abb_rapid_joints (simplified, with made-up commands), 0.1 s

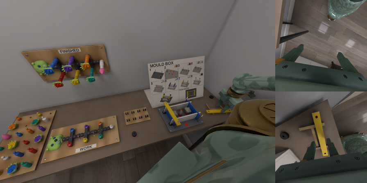R joints 85 111 -118 77 122 -62 -81, 139 -715 51, 0 0 -100, -85 52 0, 36. L joints 14 117 -46 135 98 -50 130, 252 436 130, 1 -2 -100, -99 13 -2, 110. Torso joints 341. Base. Head -36 44. Camera 131 -48 581, 58 -42 -70, -59 -81 0
T_ROB_R: MoveAbsJ [84.6,110.7,-117.8,77.2,122.1,-62.3,-81.3], v10, fine, tool0;
T_ROB_R: g_MoveTo 35.9;
T_ROB_L: MoveAbsJ [13.5,117.1,-46.1,135.1,97.7,-50.5,129.8], v10, fine, tool0;
T_ROB_L: g_MoveTo 110.0;
Set_torso [341.2];
Set_base [0.0,0.0,0.0];
Set_head [-35.8,44.2];

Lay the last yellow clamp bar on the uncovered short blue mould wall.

T_ROB_R: MoveAbsJ [84.6,110.5,-118.6,77.5,121.7,-61.1,-81.0], v40, fine, tool0;
T_ROB_L: MoveAbsJ [13.5,117.1,-46.0,135.1,97.7,-50.6,129.8], v10, fine, tool0;
Set_base [0.1,0.0,0.0];
